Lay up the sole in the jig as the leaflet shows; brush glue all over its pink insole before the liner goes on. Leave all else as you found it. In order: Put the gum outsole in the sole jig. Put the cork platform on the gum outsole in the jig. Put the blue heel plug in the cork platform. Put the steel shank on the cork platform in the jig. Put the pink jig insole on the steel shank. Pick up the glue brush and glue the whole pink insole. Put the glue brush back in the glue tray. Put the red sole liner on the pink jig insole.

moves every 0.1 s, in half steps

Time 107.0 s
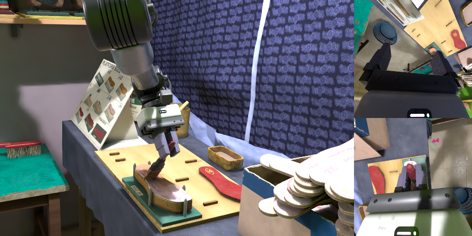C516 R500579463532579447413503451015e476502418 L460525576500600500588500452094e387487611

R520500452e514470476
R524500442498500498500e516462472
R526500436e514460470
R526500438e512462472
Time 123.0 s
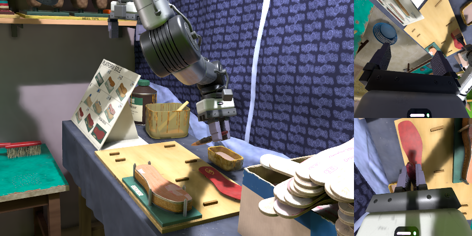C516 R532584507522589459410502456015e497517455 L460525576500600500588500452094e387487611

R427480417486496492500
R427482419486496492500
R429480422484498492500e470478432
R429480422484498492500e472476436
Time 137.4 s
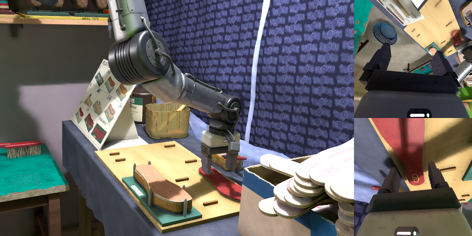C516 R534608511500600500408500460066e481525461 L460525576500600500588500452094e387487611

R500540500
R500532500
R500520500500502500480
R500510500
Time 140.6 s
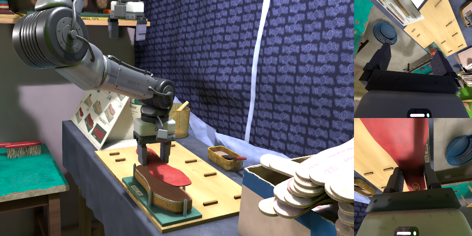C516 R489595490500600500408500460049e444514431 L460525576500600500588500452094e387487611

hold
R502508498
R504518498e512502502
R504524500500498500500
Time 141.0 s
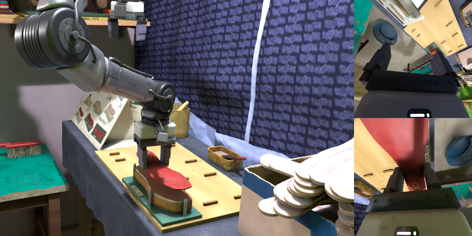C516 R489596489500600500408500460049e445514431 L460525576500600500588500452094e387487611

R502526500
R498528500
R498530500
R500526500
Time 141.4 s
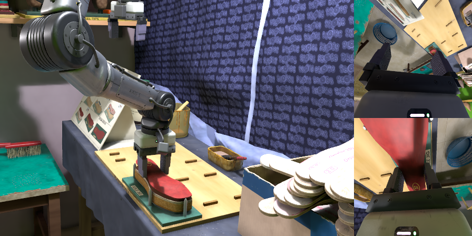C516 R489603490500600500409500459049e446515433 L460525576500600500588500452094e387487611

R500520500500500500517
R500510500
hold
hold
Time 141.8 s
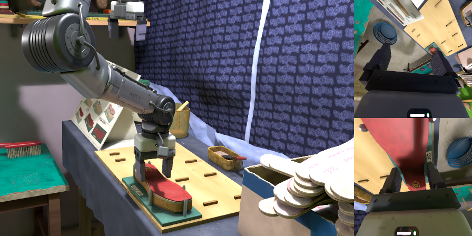C516 R489605490500600500409500459065e446516434 L460525576500600500588500452094e387487611

hold
hold
hold
hold
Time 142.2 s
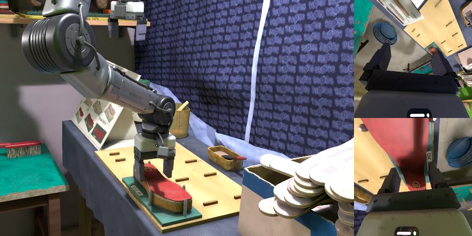C516 R489605490500600500409500459066e446516434 L460525576500600500588500452094e387487611

R500486500
R500466500
R500436498
R500416500e492476466
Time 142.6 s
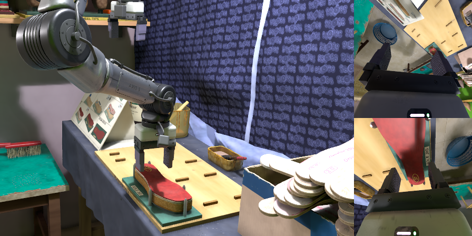C516 R489596489500600500409500459066e445514432 L460525576500600500588500452094e387487611

R500412500e496476466
R502420500e498480472
R500442500e498488482
R500464500
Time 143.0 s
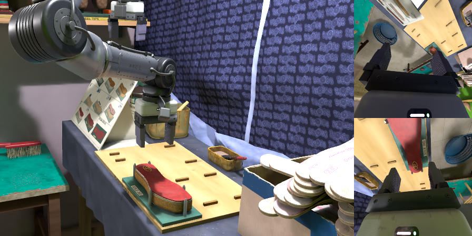C516 R489581489500600500409500459066e444510426 L460525576500600500588500452094e387487611

hold
R500496500
hold
hold
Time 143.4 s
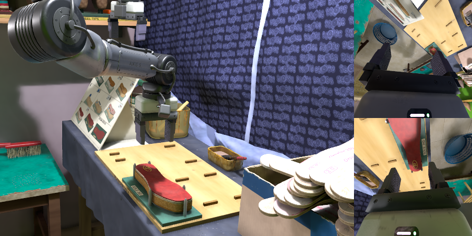C516 R489580489500600500409500459066e444510425 L460525576500600500588500452094e387487611

hold
hold
hold
hold
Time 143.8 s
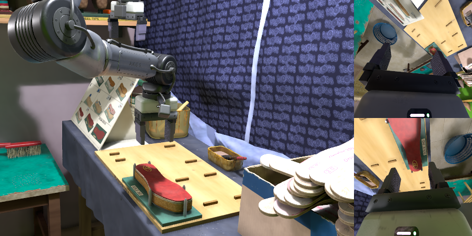C516 R489580489500600500409500459066e444510425 L460525576500600500588500452094e387487611

hold
hold
hold
hold
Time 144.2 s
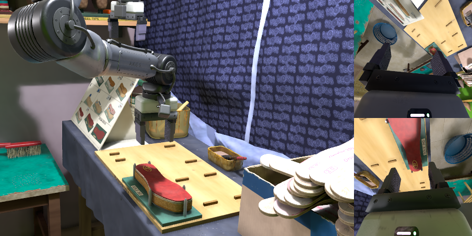C516 R489580489500600500409500459066e444510425 L460525576500600500588500452094e387487611

hold
hold
hold
hold
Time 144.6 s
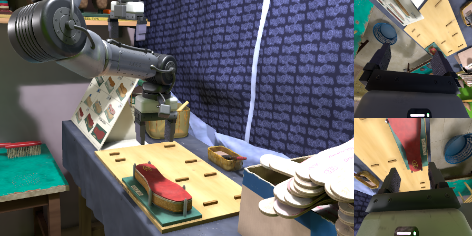C516 R489580489500600500409500459066e444510425 L460525576500600500588500452094e387487611

done
